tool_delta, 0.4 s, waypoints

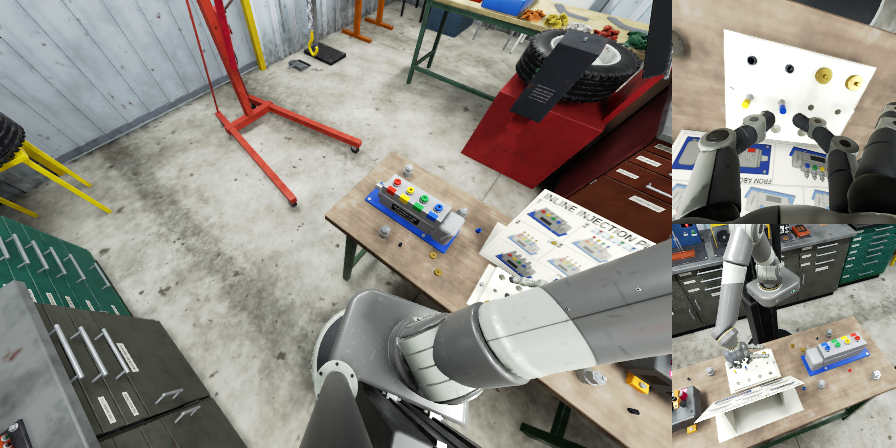R 646 720 98, -6 100 4, -84 -7 53, 23, tips 0 -24 176, 30 125 157, 0 22 178, -30 125 157. Base. Camera 820, 0 87 49, 100 0 0

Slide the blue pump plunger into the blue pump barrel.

R499500520500500500499t500502500i500499500m500498500r500499501 B500500500
